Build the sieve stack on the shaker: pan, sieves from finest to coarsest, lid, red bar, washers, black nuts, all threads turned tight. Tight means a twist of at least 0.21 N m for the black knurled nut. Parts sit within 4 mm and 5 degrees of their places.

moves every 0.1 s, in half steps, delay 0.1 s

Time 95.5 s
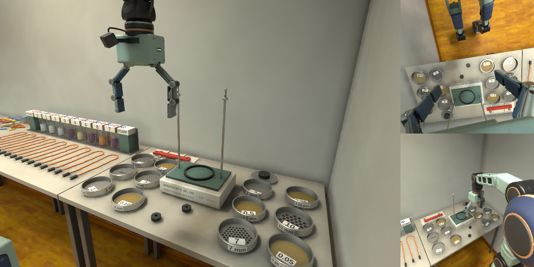C518 R465533384500600500405500532138e412439319

hold
B502498500
B508493500
B517487500
B525481500
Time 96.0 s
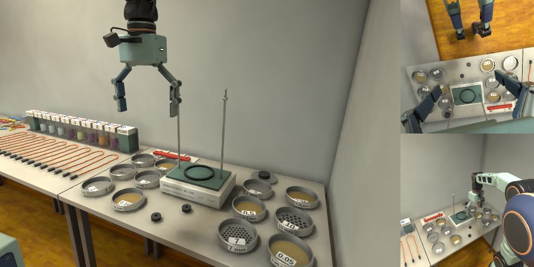C518 R468533385501600500405500532138e414439320

B532475500
B537470500
B541468500
B543467500
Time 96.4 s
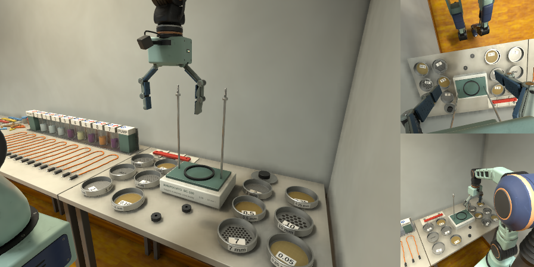C518 R483533396500600500405500532138e428439329

B543466500
B541467500
B538470500
B533474500
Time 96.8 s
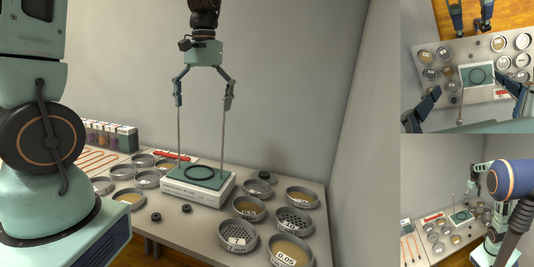C518 R504533408500600500405500532138e448439342

B527479500
B519485500
B511491500
hold
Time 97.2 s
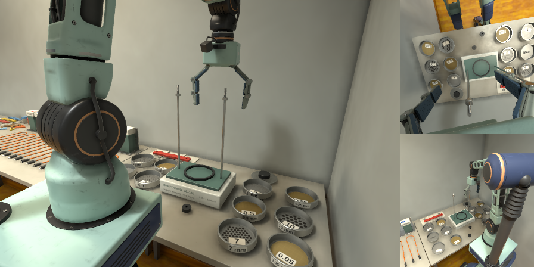C518 R515533416500600500405500532138e461439351

hold
hold
hold
hold
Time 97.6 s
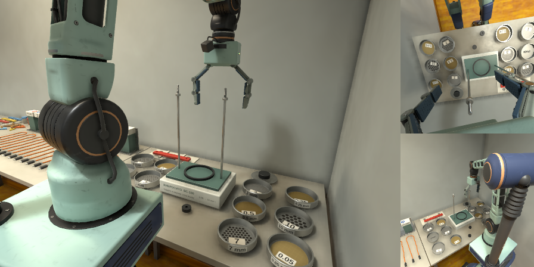C518 R515533416500600500405500532138e462439351

R480510499500498500488
R459522499500494500500
R435536499500490500500
R418544504500488500500
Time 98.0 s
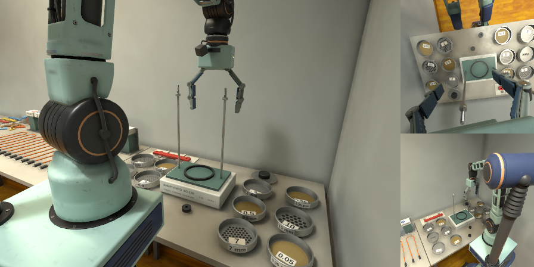C518 R509537416500600500404500529126e461439350

R408548509500486500500
R406548514502486501500
R407546520500484503500
R405544524499484502500
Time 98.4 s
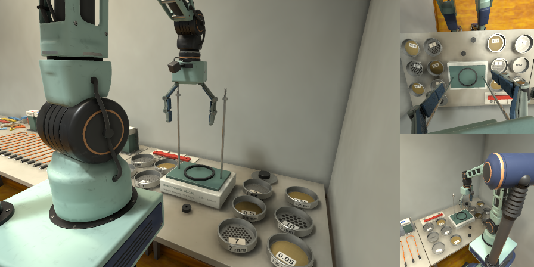C518 R489547418501600500402500519126e456438347

R407544528499484502500
R409546533502482501500
R411548537502482501500
R411548542502482501500
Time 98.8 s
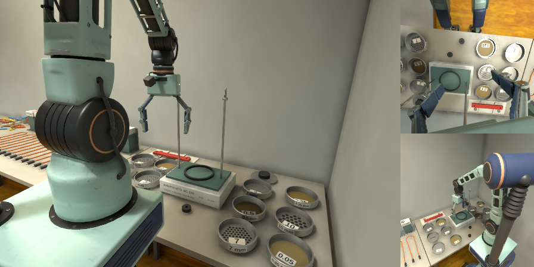C518 R469557425501600500400501506126e456439353

R416550549502482501500
R420550553502484501500
R425550554500484503500
R423550556502482501500
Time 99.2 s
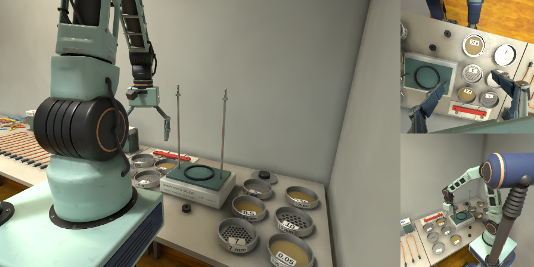C518 R451568436500600500400500493126e457442367

R426552558502482501500
R426552558502484501500
R426552558502484501500
R428550557502482501500
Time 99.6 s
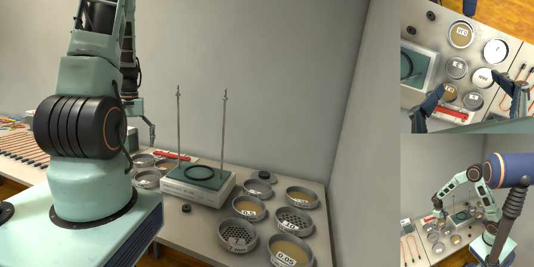C518 R434580449500600499402500480126e455451385

R433550553503484500500
R440552549503486500500
R459550533502490501500
R480544517502494501500
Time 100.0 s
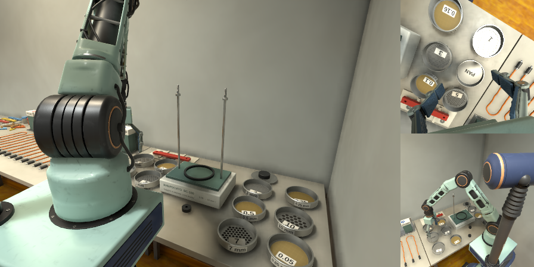C518 R420591460500600499405500468126e448462400

R493528508
R499512502
R503502500
hold
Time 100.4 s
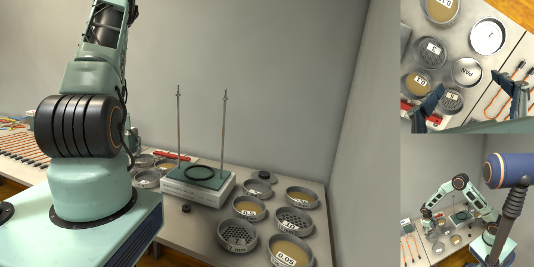C518 R418596461500600500406500467126e446467405

hold
R500500500
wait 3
R500518500
R500536497
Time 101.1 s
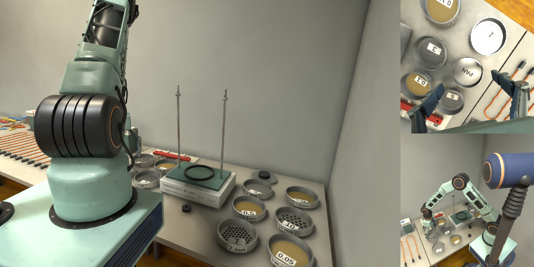C518 R419597461500600500406500467126e447467405

R500554497
R501558498
R501546498
R500528500
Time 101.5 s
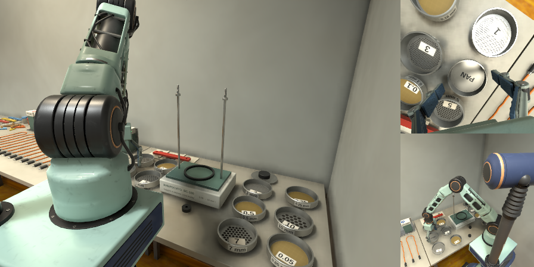C518 R419608461500600499406500467126e445472409

R500516500
R500512500
R500508500
hold
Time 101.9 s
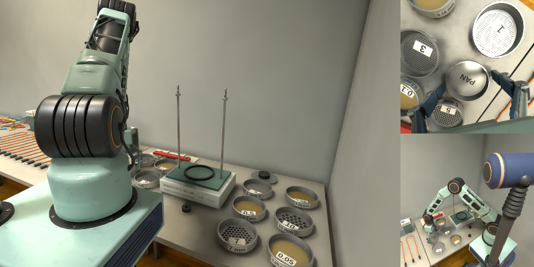C518 R419612461500600500406499467126e444475411

hold
R500498500501500498469
hold
R500500500500500500500
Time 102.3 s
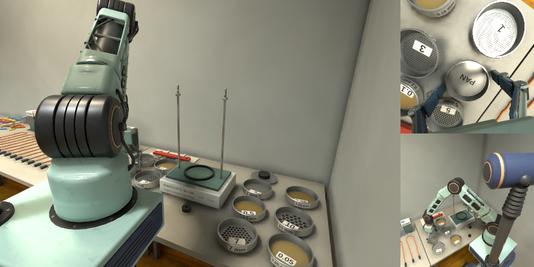C518 R419612461500600500406500467121e444475411

hold
hold
hold
hold
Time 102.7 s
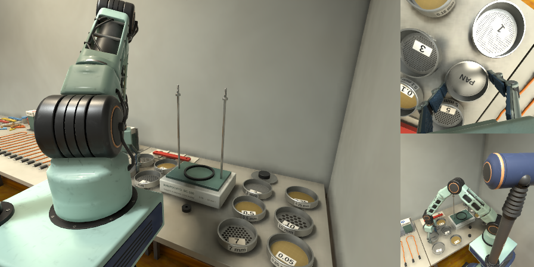C518 R419612461500600500406500467108e444475411

hold
R500480500
R503460497
R516450487
R532454475
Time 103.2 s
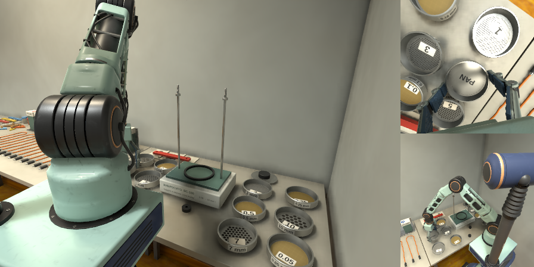C518 R419606460500600500406500467108e445472409

R552456458499498502500
R570460446
R580464440
R580466440498498499500
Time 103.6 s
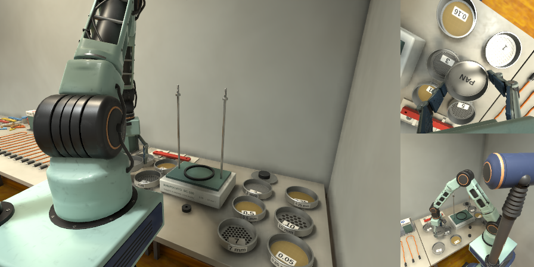C518 R432597450499600501406500466108e452462400

R582468438
R583470437
R586474439
R588478446
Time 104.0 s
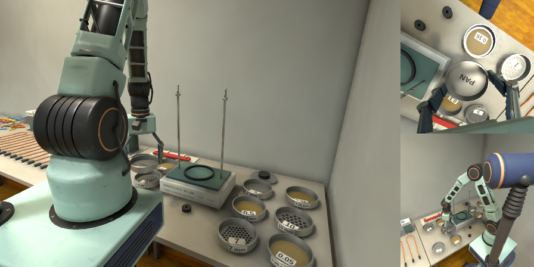C518 R450591436500600501406500465108e461452386

R593484453
R598488460
R601490471
R605490488500502500500e545502481
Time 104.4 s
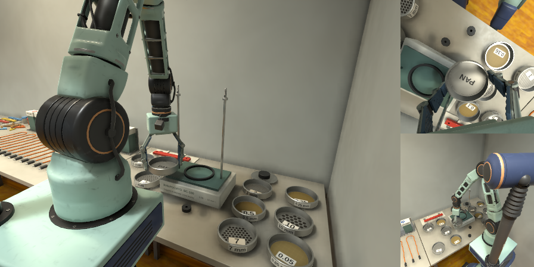C518 R471587426500600500406500465108e468447376

R603492512e548512496
R597494531e545520512
R578498541500502497500e537522521
R560502541
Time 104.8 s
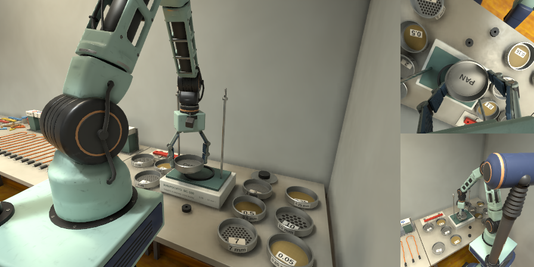C518 R493586430499600500406499466108e478449374

R535510530
R517518517
R505514507
hold
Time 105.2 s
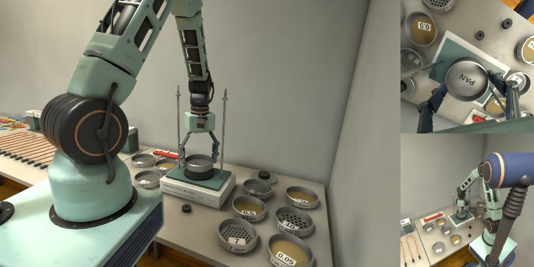C518 R500589435500600500406500466108e484454379

hold
hold
hold
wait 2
R501512498
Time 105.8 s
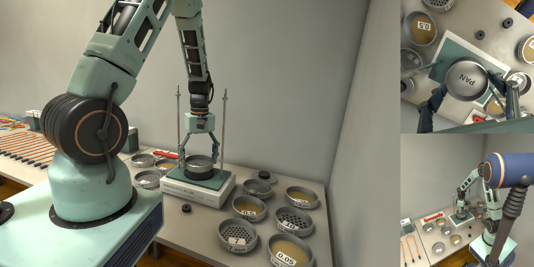C518 R500589435500600500406500466108e484454379

R504524495
R503528497
R501524498
R498516499
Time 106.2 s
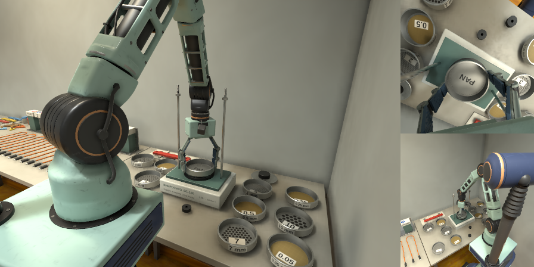C518 R500594435500600500406500466108e485456381

hold
R500502500
hold
R500504500500500500518
hold
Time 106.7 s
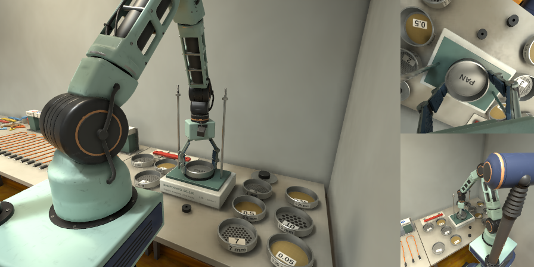C518 R500595435500600500406500466109e486456382

hold
hold
R500496500
R500478500
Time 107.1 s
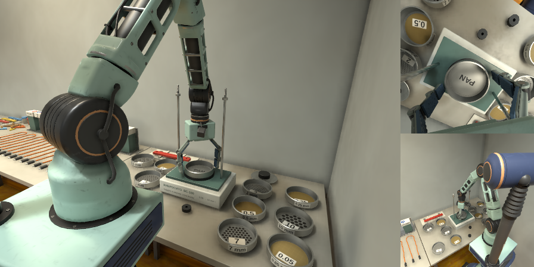C518 R500595435500600500406500466126e486457383

R498462499
R490464487
R481476473
R472488450
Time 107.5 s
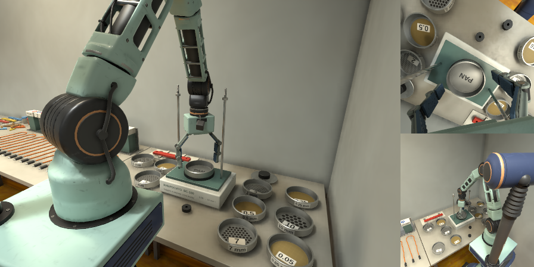C518 R498589433500600500406501466126e483453379

R470496430499498502500
R486504417
R513508414
R540512416
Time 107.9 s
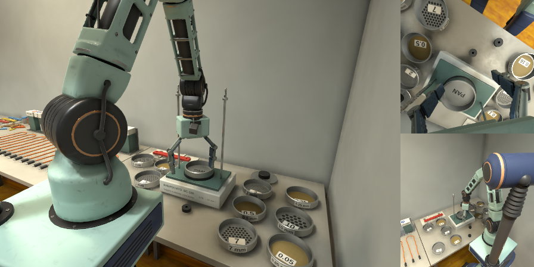C518 R494588417500600500406500466126e479448370

R562514419
R573516423
R578516427
R580516431
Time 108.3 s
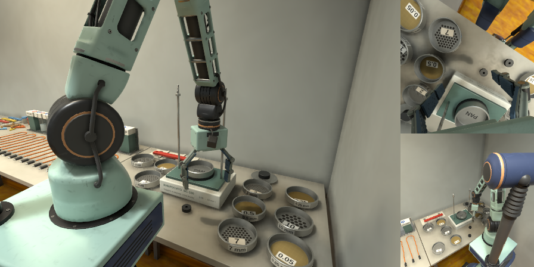C518 R508591399500600500406500465126e483446362

R581516433
R583518431
R580518431
R581516433
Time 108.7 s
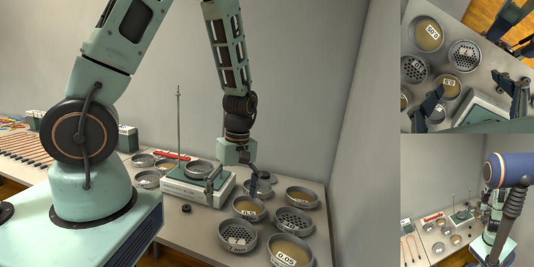C518 R526595384499600500406499466126e493449356

R581516433
R580518431
R580518431
R575518437
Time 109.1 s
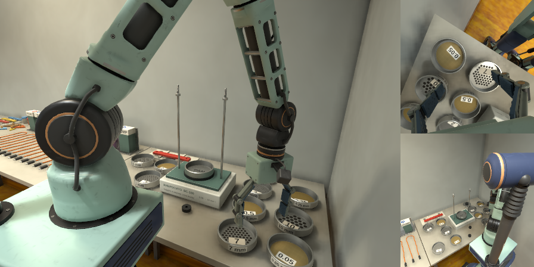C518 R543599369499600500406499466126e503454348

R565518445
R545522462
R525524480
R511518493
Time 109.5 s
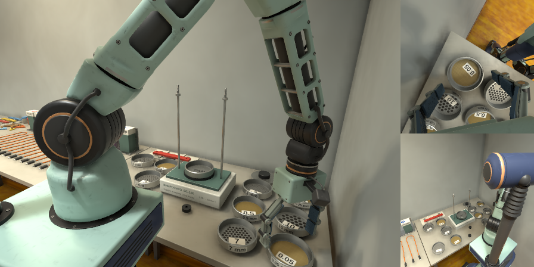C518 R556604359499600500406499466126e512460341

R503510500
R500504500
hold
hold
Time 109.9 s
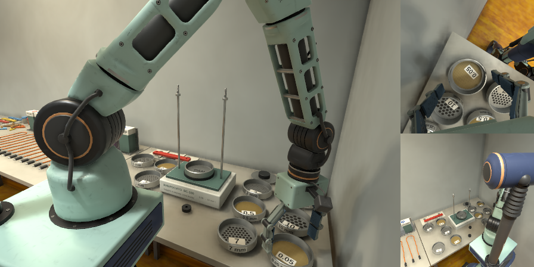C518 R557606359500600500406500466126e514462341

hold
R500512497
R500526494
R501530496
R501524498
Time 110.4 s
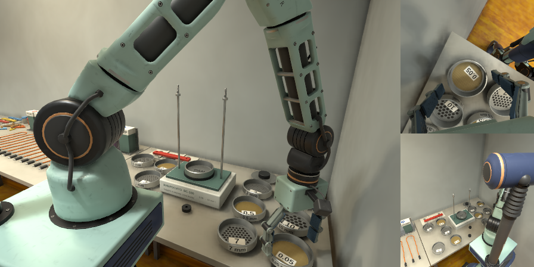C518 R557608358500600500406500466126e515464341

R500512500
hold
hold
R500500500500500500469
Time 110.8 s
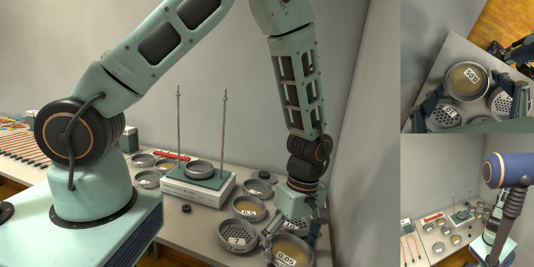C518 R557612358500600500406500466126e517466342

hold
hold
hold
hold
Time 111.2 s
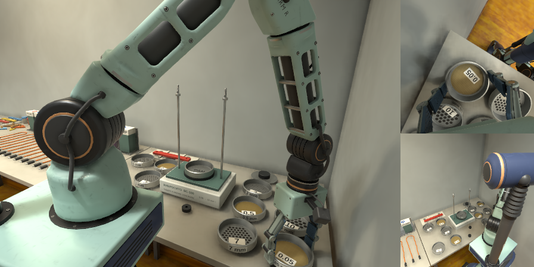C518 R557612358500600500406500466108e517466342

hold
hold
hold
R500480500
R497460503
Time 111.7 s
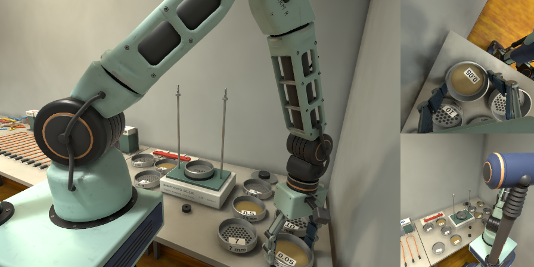C518 R557612358500600500406500466108e517466342

R485454514
R471458528
R450460546
R435462560
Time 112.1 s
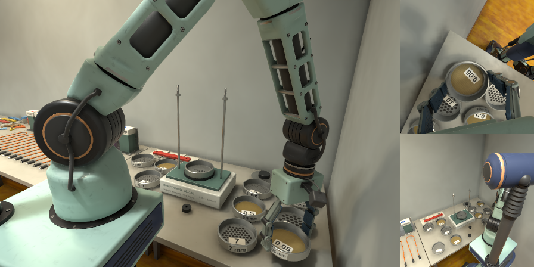C518 R553603361500600500406500466108e510459342

R426468568
R423472568
R423474568
R423474568502500501500
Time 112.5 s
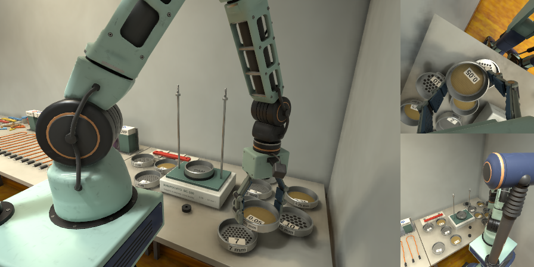C518 R538595375501600499406500466108e499452350

R423476568
R423476568
R422476570
R422474570
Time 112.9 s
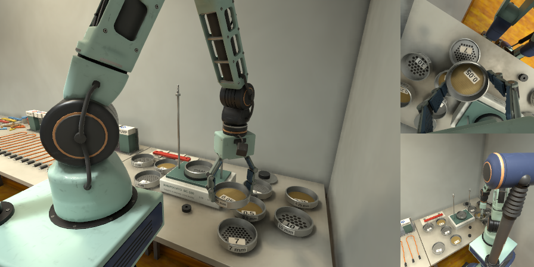C518 R521590390501600500406501466108e488447356

R425476570
R428480572
R432484579
R440486586
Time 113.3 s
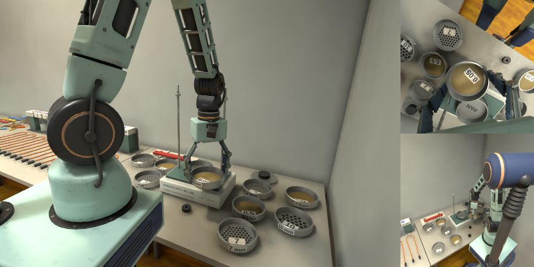C518 R504585405501600500406500466108e479445361

R466492586
R490494586
R512498579
R523504565e531526534
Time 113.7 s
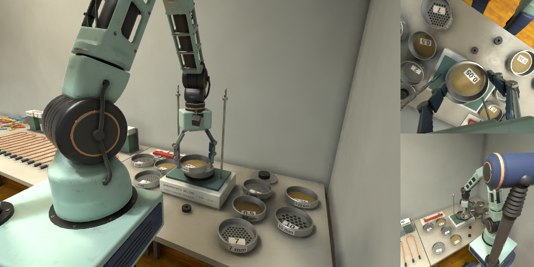C518 R496583424500600499406500466108e478447370

R520514541
R513518519
R505512507
hold
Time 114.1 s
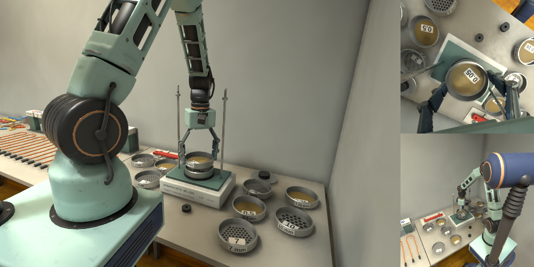C518 R500585434500600500406500466108e484452376

hold
hold
R500502500
R500508500
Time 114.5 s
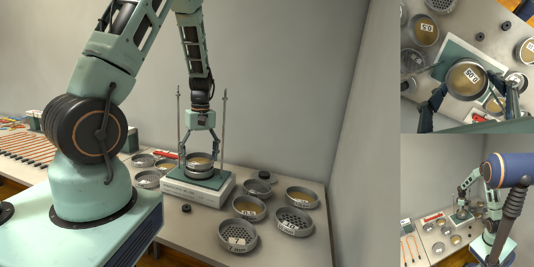C518 R500586434500600500406500466108e484453377

R500514500
R498518499
R500512497
hold
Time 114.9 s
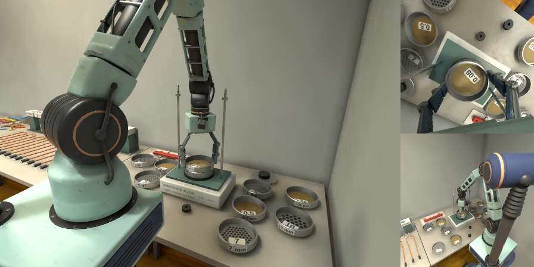C518 R500589434500600500406500466108e485454378

R500502500
hold
R500502500500500500518
hold
hold
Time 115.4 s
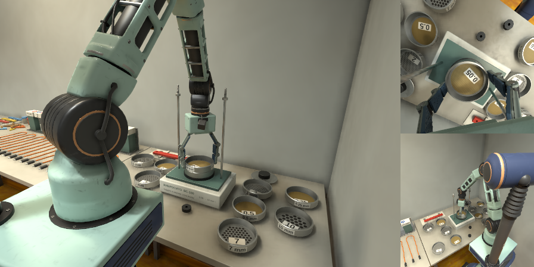C518 R500589434500600500406500466113e485454378

hold
R500498500
R502482501
R500466503
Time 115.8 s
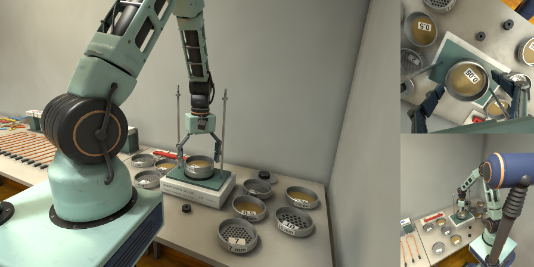C518 R500589434500600500406500466126e485454378

R508464509
R516474521
R527488542
R532498561
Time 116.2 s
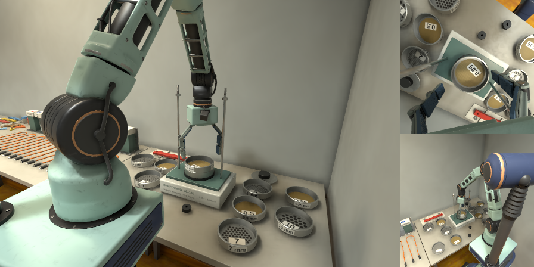C518 R502582438500600500406500466126e484452376

R521504574500498500500
R502510578
R475518579
R453526573
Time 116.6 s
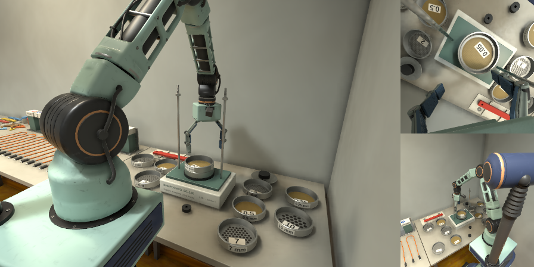C518 R505583454499600500406499465126e488460386

R436530566
R428532559
R425534554
R419536549
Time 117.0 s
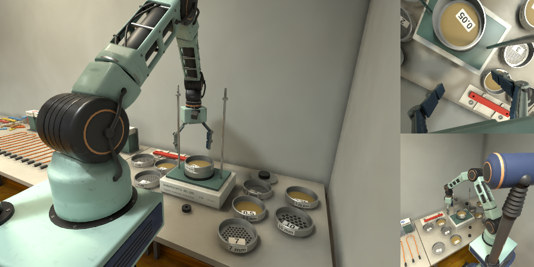C518 R491590468500600500406500465126e484468398

R413536536
R412536522
R417534508500500500500
R426532500500502500500
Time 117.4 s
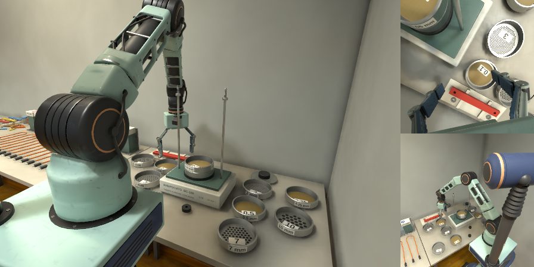C518 R472598475500600500406500465126e476473407

R450532497
R473530498
R489522498
R496512499
